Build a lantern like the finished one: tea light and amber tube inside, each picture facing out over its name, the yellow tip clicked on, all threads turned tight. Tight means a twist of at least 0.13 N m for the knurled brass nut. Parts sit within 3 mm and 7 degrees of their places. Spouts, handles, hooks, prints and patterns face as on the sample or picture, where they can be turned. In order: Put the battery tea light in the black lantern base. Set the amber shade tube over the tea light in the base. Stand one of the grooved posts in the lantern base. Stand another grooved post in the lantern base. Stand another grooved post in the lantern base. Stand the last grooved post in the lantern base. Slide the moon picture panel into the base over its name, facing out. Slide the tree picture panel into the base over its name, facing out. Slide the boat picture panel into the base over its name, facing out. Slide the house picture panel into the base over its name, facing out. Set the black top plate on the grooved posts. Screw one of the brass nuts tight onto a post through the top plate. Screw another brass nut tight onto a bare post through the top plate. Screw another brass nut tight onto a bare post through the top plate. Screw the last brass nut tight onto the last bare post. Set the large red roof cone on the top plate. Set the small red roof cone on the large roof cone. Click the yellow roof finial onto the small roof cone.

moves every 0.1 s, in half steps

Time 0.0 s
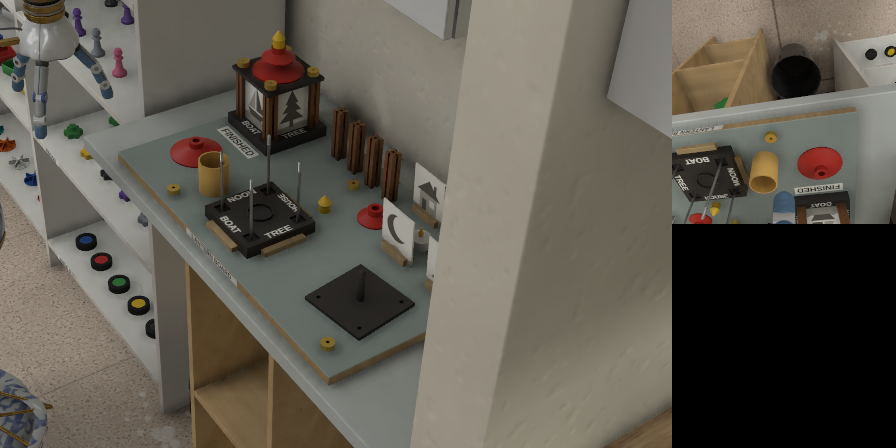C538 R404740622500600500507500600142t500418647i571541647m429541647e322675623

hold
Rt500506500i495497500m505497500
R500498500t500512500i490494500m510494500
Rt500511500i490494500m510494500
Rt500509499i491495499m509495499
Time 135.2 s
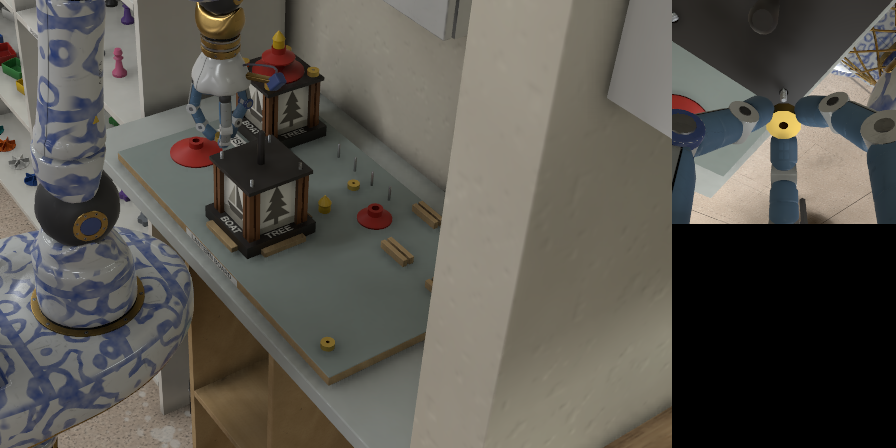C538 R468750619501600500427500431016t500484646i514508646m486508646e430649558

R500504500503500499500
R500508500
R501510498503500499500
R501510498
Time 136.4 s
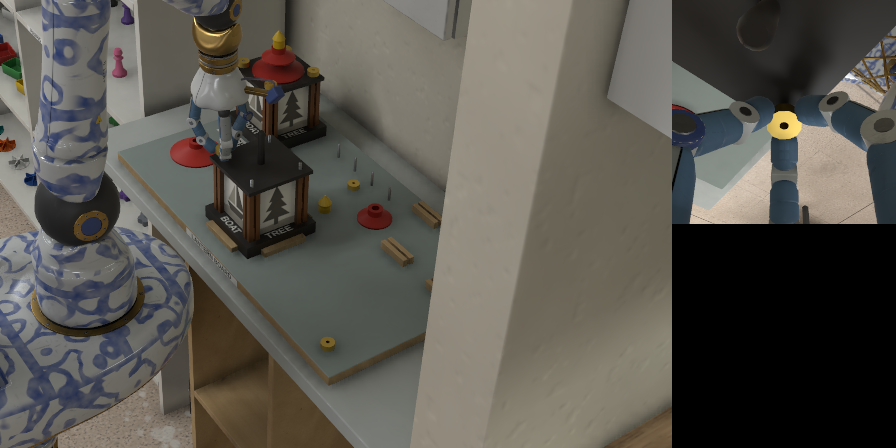C538 R468756619504600501427504431016t500485646i514508646m486508646e432649559

R499506502495500492500
R500506500
hold
hold
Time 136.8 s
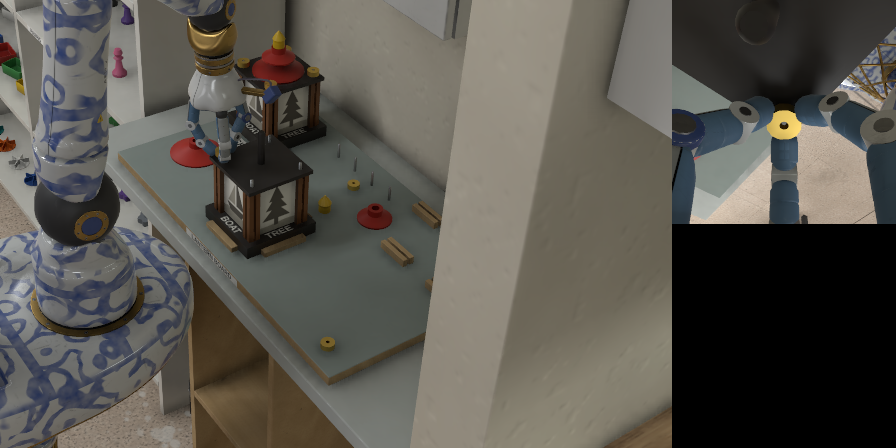C538 R468757619506600499428504431016t500485646i514508646m486508646e432649560

R501500498501516498500
R501500498501534498500
R501500498503556499500
R501500498504574501500
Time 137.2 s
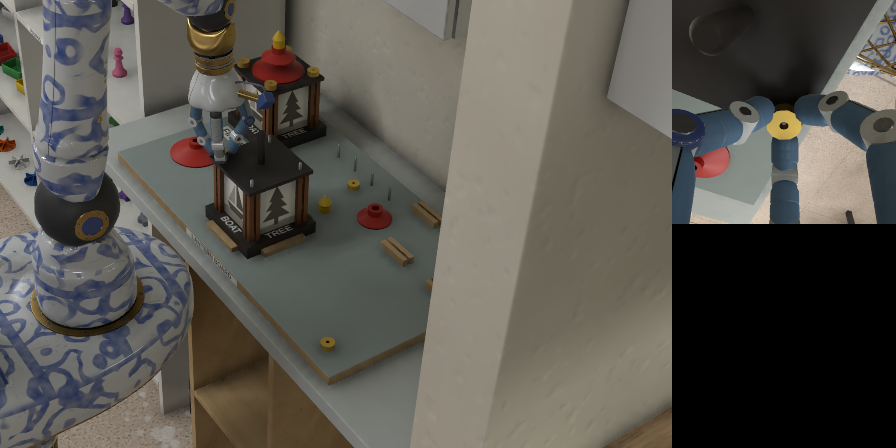C538 R468757619506600499411505455016t500485646i514508646m486509646e432649560

R501500498506596499500
R501500498507612497500
R501500498508620498500
R501500498508622498500t500509496i489494495m510491494
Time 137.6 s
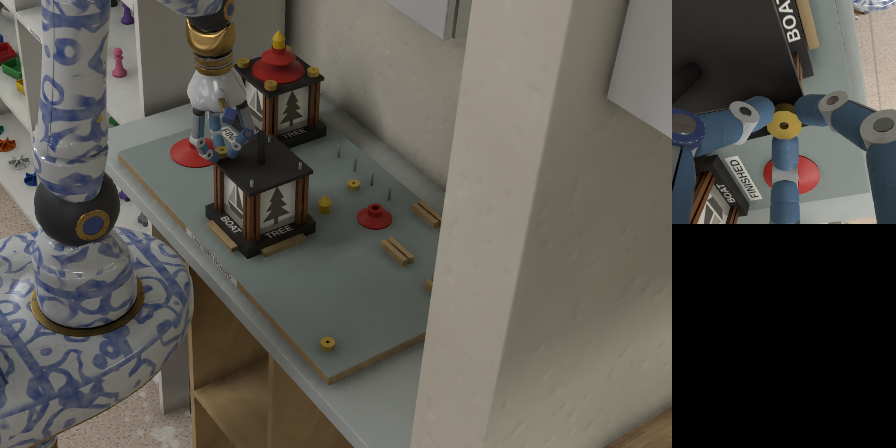C538 R468757619507600500406507532016t500485646i515508646m487509646e432649560

R501500498507622500500
R500500500507622500500
R500500500507622500500
R501500498507622497500
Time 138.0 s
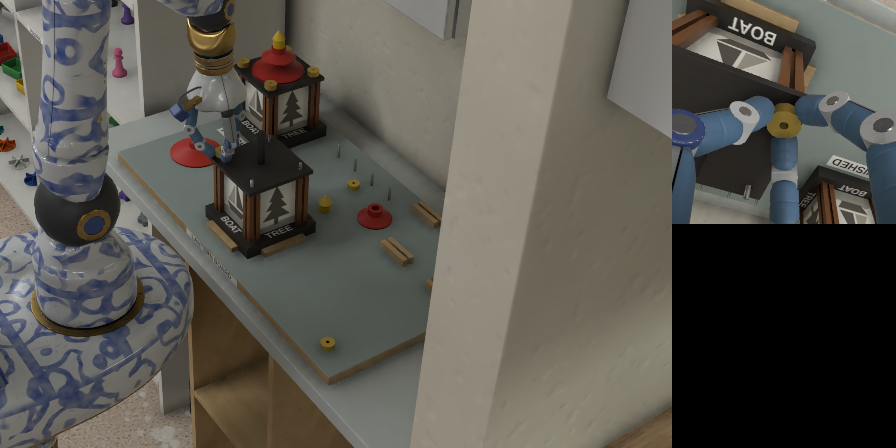C538 R468757619507600499465503593016t500484646i514508646m486508646e432649560

R501500498507622497500
R500500500508622498500
R500500500507622500500
R500500500507620500500
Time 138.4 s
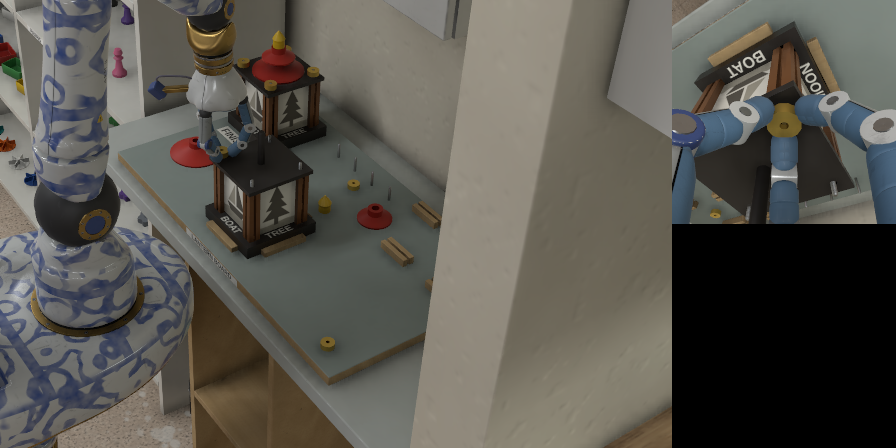C538 R468757619507600499549498587016t500484646i514508646m486508646e432649560

R500500500508620498500
R501500498508622498500
R501500498508622498500
R500500500508622498500i488495494
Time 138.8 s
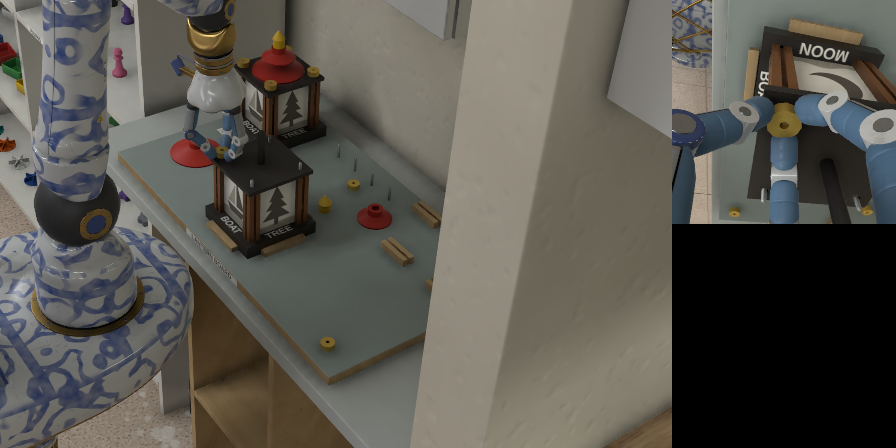C538 R468757619506600499595494529016t500484646i515508646m486508646e432649560

R500500500508622498500
R500500500507622500500
R500500500507622500500
R500500500507622497500
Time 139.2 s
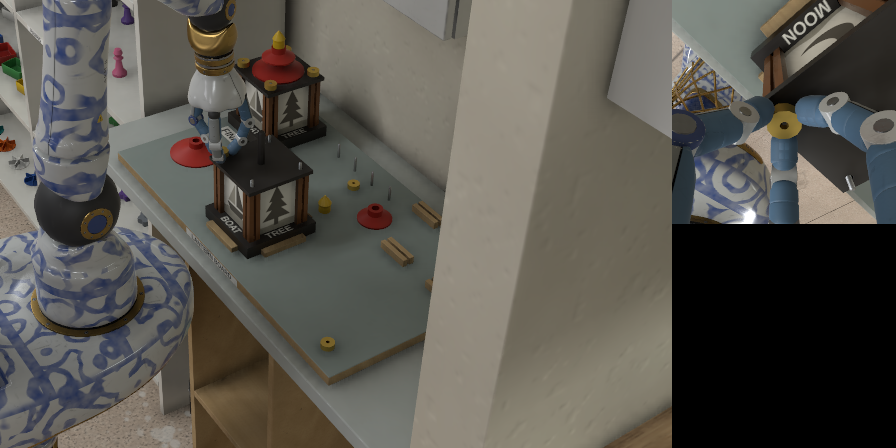C538 R468757619506600499583495445016t500484646i514509646m486508646e432649560

R500500500507620497500
R500500500508620498500
R501500498508622498500
R501500498507614500500
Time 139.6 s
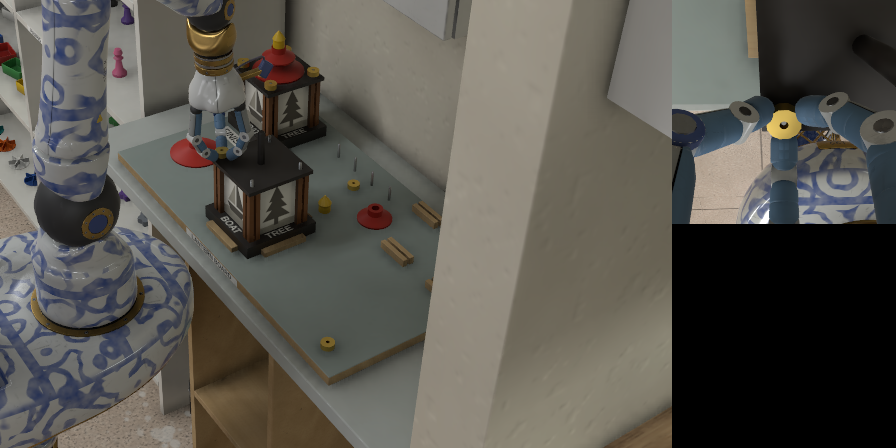C538 R468757619507600500512499401016t500484646i514509646m486508646e432649560

R500500500503572499500
R500500500501528498500
hold
R500500500500500500500
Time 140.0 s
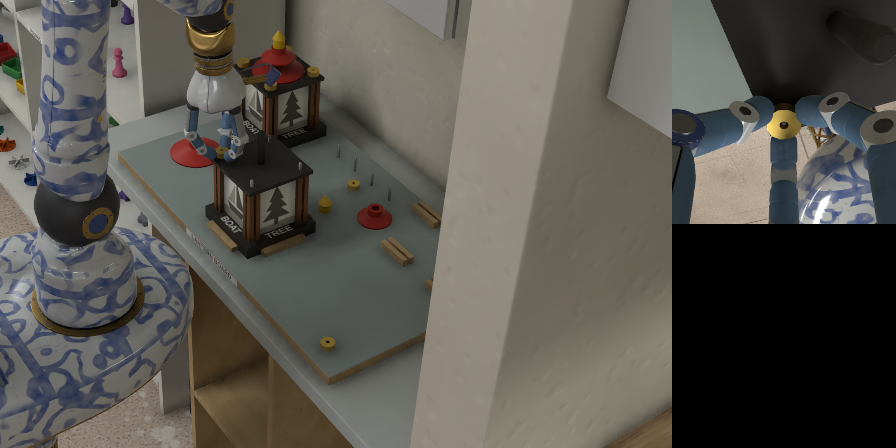C538 R468757619507600499479501402016t500484646i514509646m486508646e432649560

Rt500507497i492495496m508494496
R500496500500492500500t500502499i497498499m503498499
R500492500500474500500t500499500i501500500m499500500
R497490501497436501500t500499500i501501500m499501500
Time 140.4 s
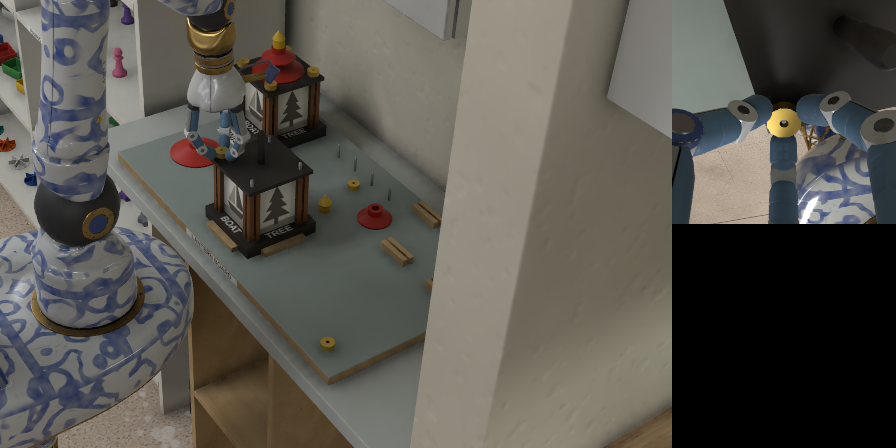C538 R468756619507600500487500401018t500483647i515509647m485508647e431649560

R494488501493400500500t500498499i501501499m499501499
R496490499492382502500t500498500i502501500m498501500
R500494500492378502500t500498500i502501500m498501500
R500498500492378502500
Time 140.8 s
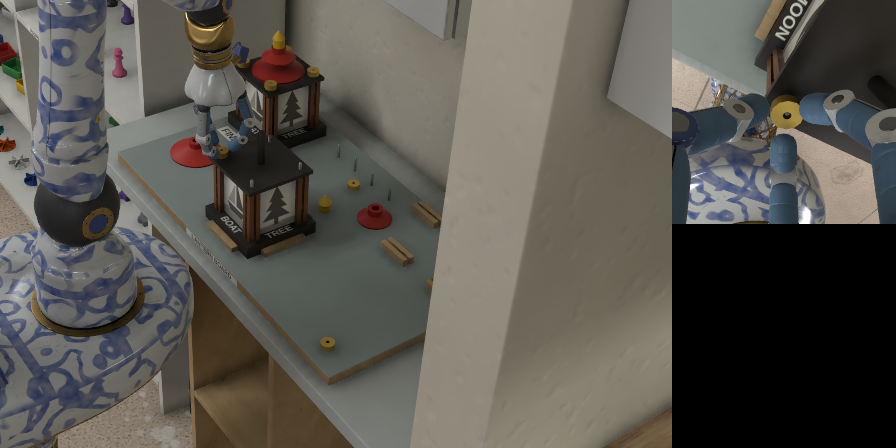C538 R467754619507600499569495428023t500481646i517510647m483509646e430649559

R500500500492378502500t500499500m499501500
R500500500492376502500t500499500m499501500
R500500500493376503500
R500500500493378503500
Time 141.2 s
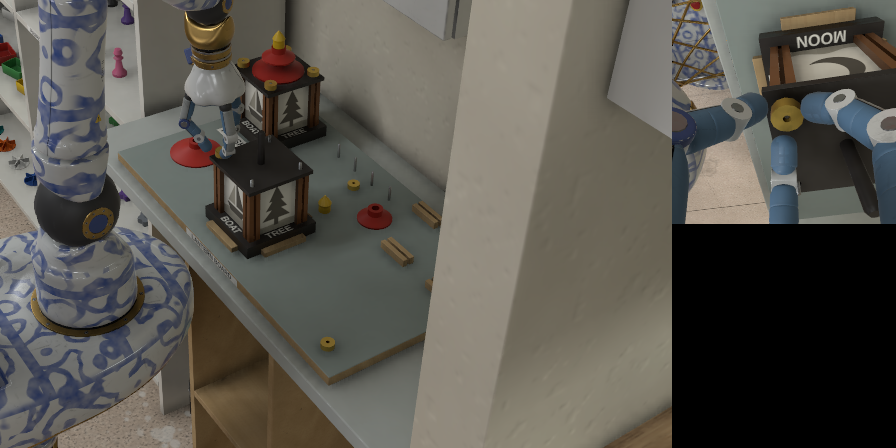C538 R467754619507600499600493497024t500480646i518511647m482510646e430649559

R501500498493378500500
R500500500493376500500
R500500500492376502500
R500498500492378502500
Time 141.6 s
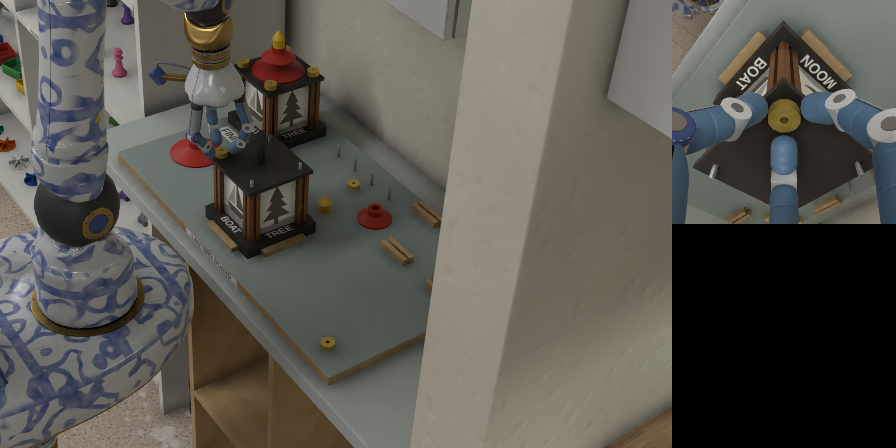C538 R467755619507600499557497582025t500480646i518511647m482510646e430649559

R500498500492378502500
R500500500492376502500
R500500500492376502500
R500500500493378500500
